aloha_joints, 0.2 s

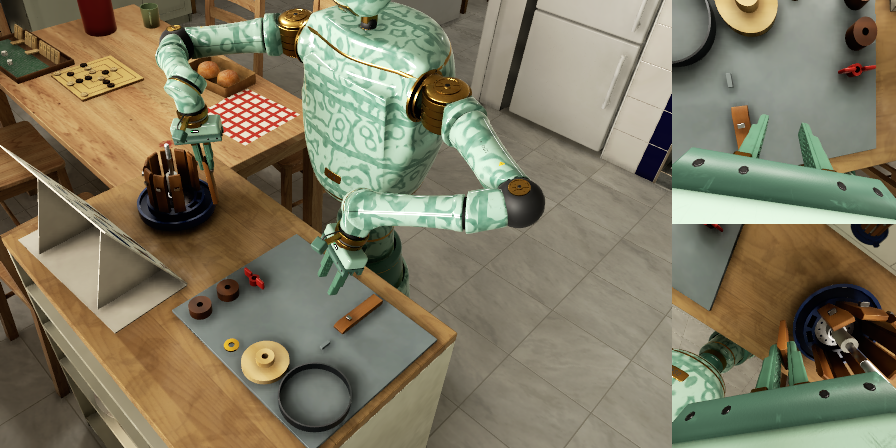R joints 86 45 -78 113 130 -115 58, 417 -168 174, -7 9 -99, 74 -67 -12, 11. L joints 87 69 -99 127 -131 74 23, 410 257 92, 25 -18 -95, -33 -94 9, 43. Torso joints 377. Base. Camera 1035 870 1033, -54 -52 -66, -71 70 4
[1.518, 1.199, -1.724, 2.212, -2.284, 1.288, 0.400, 0.39, 1.508, 0.777, -1.369, 1.964, 2.274, -2.009, 1.012, 0.10, 0.377, 0.000, 0.000, 0.000]

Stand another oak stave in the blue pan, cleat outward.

[1.516, 1.204, -1.747, 2.177, -2.279, 1.378, 0.430, 0.39, 1.519, 0.887, -1.388, 2.068, 2.230, -2.050, 0.995, 0.00, 0.377, 0.000, 0.000, 0.000]
